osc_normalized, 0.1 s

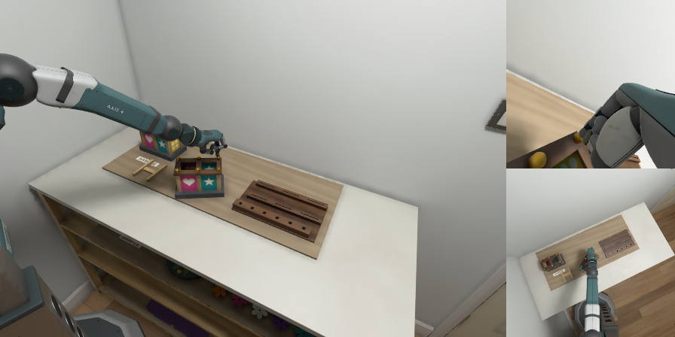R 36 -721 143, -1 -28 -96, -6 -96 28, 0, tips 21 44 80, 17 47 124, 6 44 75. Base. Camera -655 -270 724, 58 -53 -62, -65 -76 4

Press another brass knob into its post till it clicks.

[-0.006, 0.010, 0.046, 0.000, 0.000, 0.000, 1.00, 0.000, 0.000, 0.000, 0.000, 0.000, 0.000, 0.000, 0.000, 0.000, 0.000, 0.000, 0.000]
